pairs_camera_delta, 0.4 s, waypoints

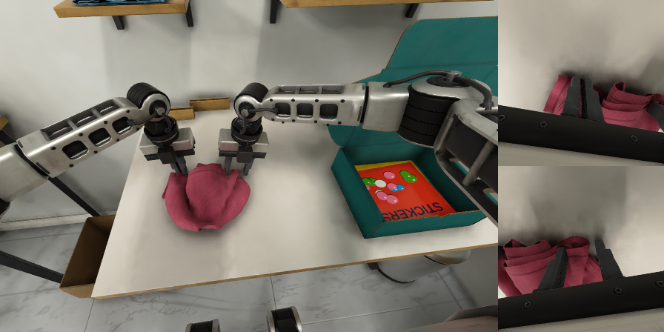R -33 10 573, -20 65 73, 97 3 23, 40. L -181 10 570, 5 63 77, 99 -13 4, 4. Base. Head -8 50. Camera 1248, 0 -64 -77

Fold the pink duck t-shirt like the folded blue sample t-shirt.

L: position x=+0 y=+1 z=+1 grip=-4 | base forward=+0 left=+0 turn_left=+0.0
